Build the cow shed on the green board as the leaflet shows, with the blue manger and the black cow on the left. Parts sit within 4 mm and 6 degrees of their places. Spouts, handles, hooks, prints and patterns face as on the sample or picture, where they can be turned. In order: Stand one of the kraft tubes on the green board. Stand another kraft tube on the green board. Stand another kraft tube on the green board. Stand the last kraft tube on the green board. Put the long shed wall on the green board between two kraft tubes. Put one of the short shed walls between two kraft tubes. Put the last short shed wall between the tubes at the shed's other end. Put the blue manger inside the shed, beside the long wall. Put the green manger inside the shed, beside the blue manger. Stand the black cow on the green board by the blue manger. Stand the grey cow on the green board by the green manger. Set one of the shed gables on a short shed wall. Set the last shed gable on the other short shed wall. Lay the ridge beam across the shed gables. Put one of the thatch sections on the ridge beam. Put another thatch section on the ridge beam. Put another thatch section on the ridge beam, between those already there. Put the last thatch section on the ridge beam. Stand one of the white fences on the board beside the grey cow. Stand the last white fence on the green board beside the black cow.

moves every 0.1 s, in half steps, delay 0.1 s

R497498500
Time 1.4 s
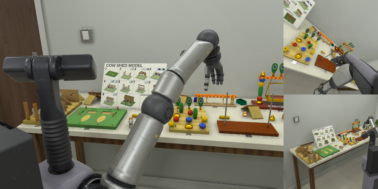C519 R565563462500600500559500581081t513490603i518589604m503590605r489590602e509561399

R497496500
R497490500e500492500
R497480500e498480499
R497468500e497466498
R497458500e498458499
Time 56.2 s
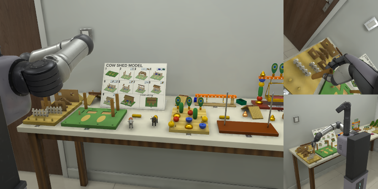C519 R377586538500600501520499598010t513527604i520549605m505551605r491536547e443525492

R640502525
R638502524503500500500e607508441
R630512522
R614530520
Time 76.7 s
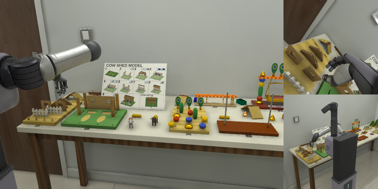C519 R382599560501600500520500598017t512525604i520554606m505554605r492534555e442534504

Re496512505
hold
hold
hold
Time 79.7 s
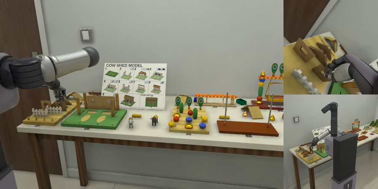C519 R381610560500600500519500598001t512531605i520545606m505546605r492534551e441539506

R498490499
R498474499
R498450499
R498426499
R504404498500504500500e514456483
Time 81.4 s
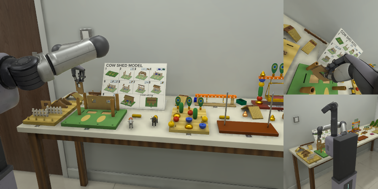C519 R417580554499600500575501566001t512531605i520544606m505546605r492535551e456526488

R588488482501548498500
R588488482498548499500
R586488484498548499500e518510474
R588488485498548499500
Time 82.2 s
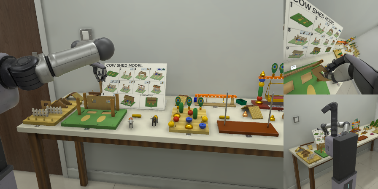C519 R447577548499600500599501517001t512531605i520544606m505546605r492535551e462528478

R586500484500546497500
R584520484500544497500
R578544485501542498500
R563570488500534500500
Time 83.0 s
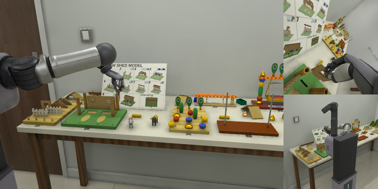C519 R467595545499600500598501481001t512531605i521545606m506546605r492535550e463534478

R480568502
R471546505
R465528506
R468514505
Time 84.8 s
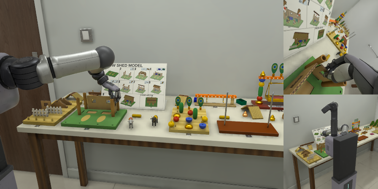C519 R461606546500600500597499475001t512531605i521545606m506546605r492535550e460537484

hold
hold
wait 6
R497504500
R497508500499500502500
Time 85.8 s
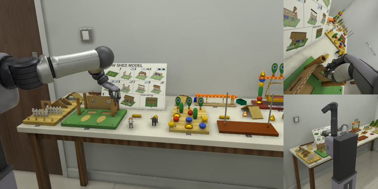C519 R461607546501600499596499473001t512531605i521545606m506546605r492535550e460537485

R497512500
R498512499
hold
R498506499
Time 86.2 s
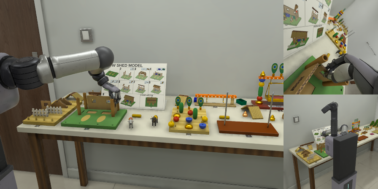C519 R461608546500600499596499472001t512532605i521545605m506546605r492535550e460537485

hold
hold
hold
R498510499t502508497i499496499m499496498r500500501
R498516499t503517493i498492497m499492496
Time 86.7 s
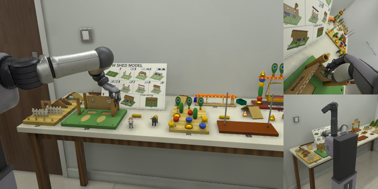C519 R461609546500600499596499472001t512532605i521545606m505546605r492535550e460538486

R498520499t504527487i496487494m499488493r500500499
R498520499t505529485i496485493m499486492
R498518499499500502500t505529485i496485493r500500498
Ri498484493r500501498
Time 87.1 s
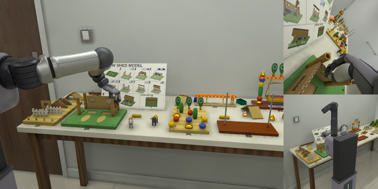C519 R461611546500600499596499473000t512533604i517544605m506545604r492535549e459538486

hold
hold
Ri496486493r500501499
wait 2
Rt502516494i497493497m499493497
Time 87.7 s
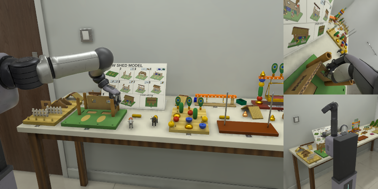C519 R461611545500600499596500472000t513533604i522543605m506545604r492536547e459538486

Rt499500500i499500500m500500501
Rt500499500i499502500m500502500
Rt500498500i500503500m500503500
Rt500497499i500504500m500504499
Rt500493500i500509500m500507500r500499502
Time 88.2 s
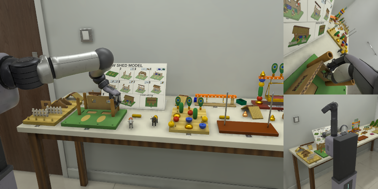C519 R461613546499600498596500473003t512530604i521546605m506547604r492536547e459539486

Rt500495500i499508500r500498505
Rm500504501r500498506
Rt500499500i499502500r500499505
Rr500499503
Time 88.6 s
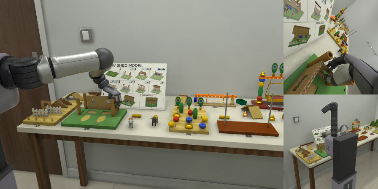C519 R461612546500600498596500473016t512525604i520554605m506553605r492534552e459539486

Rr500500502
hold
Rr500500501
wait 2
R498476499
R497452500e506490489
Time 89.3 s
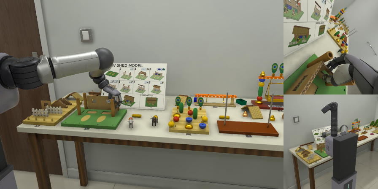C519 R461612546500600498596500472016t512525604i520554605m506554605r492534555e459539486

R489422501500496500500
R478410503500490500500
R451422507500478500500
R425446512500466500500
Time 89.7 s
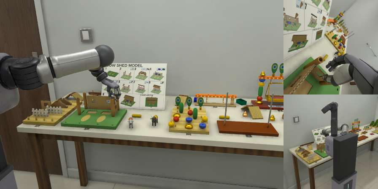C519 R458599546499600499597500477016t512525604i520554605m506554605r492534555e460534484

R405470515500458500500
R398484517500454500500e484492523
R395492517500454500500
R395498517502454501500
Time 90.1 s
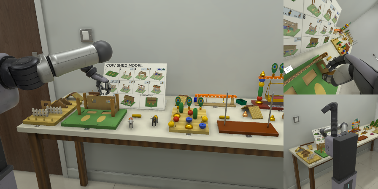C519 R442595549500600499600500502016t512525604i520554605m506554605r492534555e458532487

R395500517502454501500
R395498517502452501500
R398498517500452500500e470494535
R398498517500452500500e466496537
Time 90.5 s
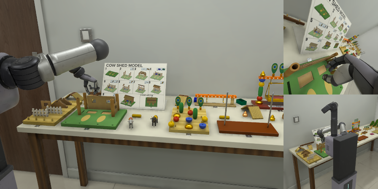C519 R425595552500600499596500529016t512525604i520554605m506554605r492534555e453530493

R398498517500454500500e467498535
R396498516500454500500e463496537
R395498517502454501500e460498538
R395500517502452501500
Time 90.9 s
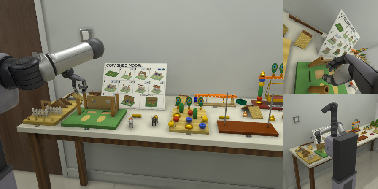C519 R408595555500600499584500554016t512525604i520554605m506554605r492534555e447529500

R397500518502452501500
R398498517500454500500
R398498517500454500500e453500534
R396498516500454500500e455502531
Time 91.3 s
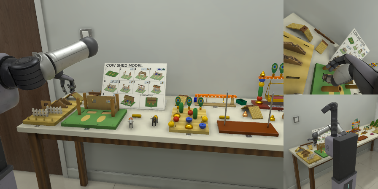C519 R392595558501600499567500575016t512525604i520554605m506554605r492534555e439528506

R395498517502452501500e454504530
R398498517502452501500e453502527
R398500517502452501500e448504528
R398502517500454500500e449506526
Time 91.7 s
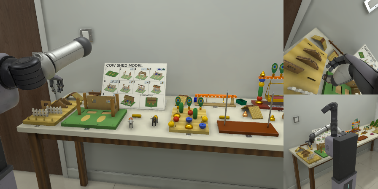C519 R374595562500600500544500590016t512525604i520554605m506554605r492534555e431529511

R402508515500456500500e448510525
R413514514500462500500e456514521
R440526509502474501500
R468534505502486501500
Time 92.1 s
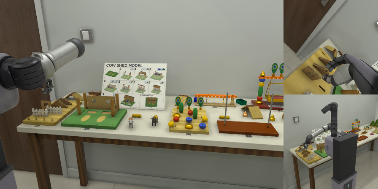C519 R360597564500600500522500597016t512525604i520554605m506554605r492534555e423531514

R489530501
hold
hold
hold
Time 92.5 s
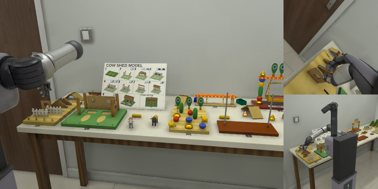C519 R359601564500600500520500598016t512525604i520554605m506554605r492534555e421533515

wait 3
R500520497
R501540496497500500500
R501552496
R500546497
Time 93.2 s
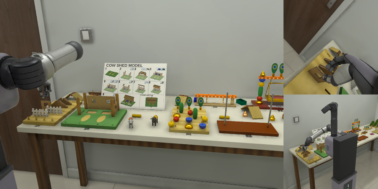C519 R359605564500600500520500598016t512525604i520554605m506554605r492534555e421535516

R500530497
R498514499
hold
Rt500504500i500495500m500496500
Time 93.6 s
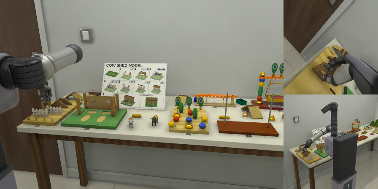C519 R359610564500600499520501598016t512525604i520554605m506554605r492534555e420537516

Rm500495500
Rt500505500i500494500m500495500
Rt500504500i500494500m500495500
Rt500504500i500494500m500495500
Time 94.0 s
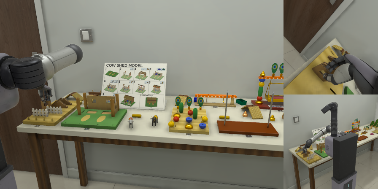C519 R359610564500600499520501598007t512529604i520549606m506549605r492534555e420537516

Rt500504500i500494500m500495500
Rt500501500i499498500m500498500
Rt501505498i499497498m499499499r500500499
Rr500500498
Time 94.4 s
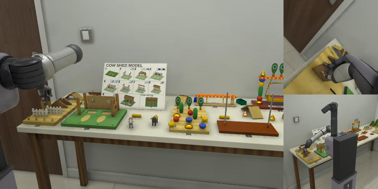C519 R359610564500600499520501598002t512530605i520544606m506545606r492534555e420537516

Rt501509498i500497499m500497499
Rt501508498m500496499r500500497
hold
hold
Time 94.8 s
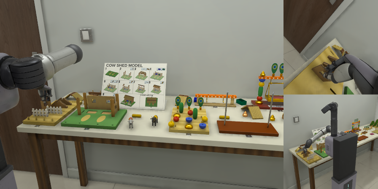C519 R359610564500600499520501598001t512530605i520543606m505544605r492534552e420537516

R498482499
R500464497500498500500m500498499r500501499e508488496
R504442498502494501500
R512432497502488501500
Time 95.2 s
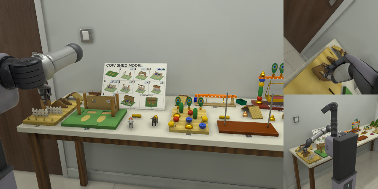C519 R359606564500600499519501598001t512530605i520543606m505544605r492535551e422535515

R526442495500476500500
R538460494500464500500
R546480490500456500500
R550490491500452500500
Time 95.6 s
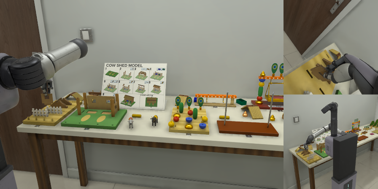C519 R364598563500600499502501600001t512530605i520543606m505544605r492535551e431530511

R550496491500452500500e570504459
R550500491500452500500
R550502491500452500500
R550504491500452500500
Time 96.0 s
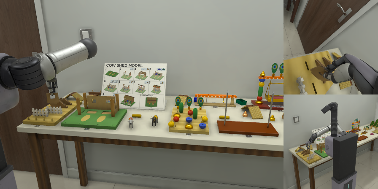C519 R373598562500600499474501597001t512530605i520543606m505544605r492535551e442530504

R550502491500452500500
R550504491500452500500
R550504491502452501500
R550504491502452501500
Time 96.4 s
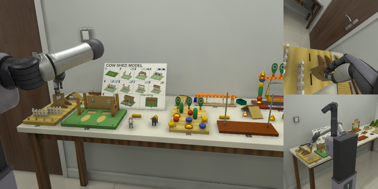C519 R382599560500600499449501586001t512530605i520543606m505544605r492535551e450530497

R552504492500452500500
R550504491500452500500e534528466
R550504491500450500500
R550504491500450500500
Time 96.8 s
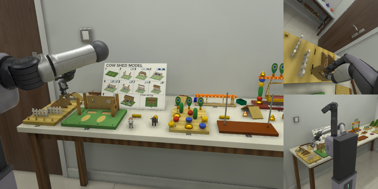C519 R391600559499600499427500569001t512530605i520543606m505544605r492535551e455534491

R550504491501450498500
R549504493503450500500
R547506491502450501500
R549506490500452500500
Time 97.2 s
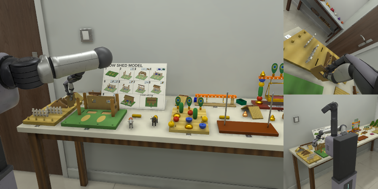C519 R399601558500600499411500546001t512530605i520543606m505544605r492535551e458539488

R546508490500454500500
R545510492500458500500t502508498i499499500m499496498
R539516492500470500500
R536522493501482498500
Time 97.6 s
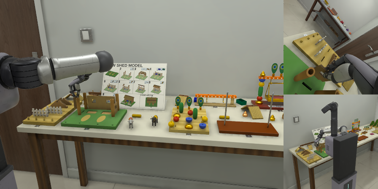C519 R407603556499600499403500523001t513531605i520544606m505544605r492535551e458543488

R536520493
R535516491
R525510494
hold
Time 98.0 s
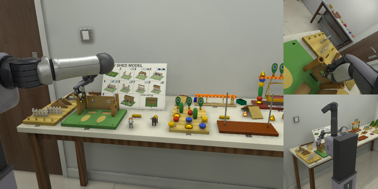C519 R413606555500600499402500520001t513531605i520545606m505544605r492535551e460544486

hold
hold
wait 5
R496498499500496503500
R496500499502492504500
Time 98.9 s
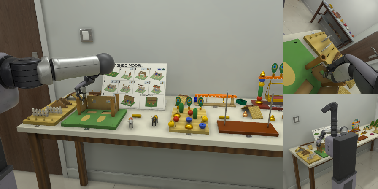C519 R413606555500600500402500519001t513531605i520545606m505544605r492535551e460544486

R496502499503490505500
R496502499502490504500
R496500499502494504500
hold
